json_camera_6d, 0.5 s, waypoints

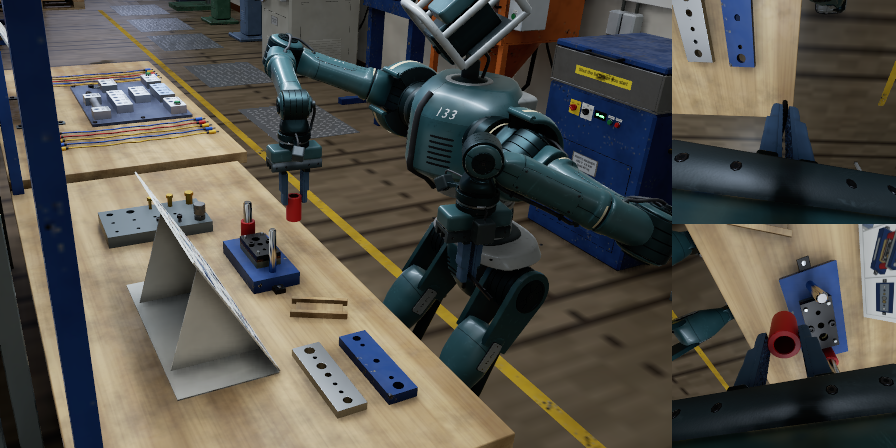R -92 -58 1522, -3 90 44, -93 14 -34, 33. L 218 82 1162, -4 90 44, 96 -9 26, 5. Base. Camera 809, 4 -90 -43
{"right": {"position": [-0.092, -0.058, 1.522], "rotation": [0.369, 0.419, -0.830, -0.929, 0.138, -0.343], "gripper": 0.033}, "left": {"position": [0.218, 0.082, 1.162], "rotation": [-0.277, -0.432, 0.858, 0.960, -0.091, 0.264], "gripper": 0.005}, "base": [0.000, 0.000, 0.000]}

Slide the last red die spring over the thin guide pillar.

{"right": {"position": [-0.137, -0.043, 1.488], "rotation": [0.449, 0.402, -0.798, -0.893, 0.167, -0.418], "gripper": 0.000}, "left": {"position": [0.218, 0.082, 1.162], "rotation": [-0.277, -0.432, 0.858, 0.960, -0.091, 0.264], "gripper": 0.000}, "base": [0.000, 0.000, 0.000]}
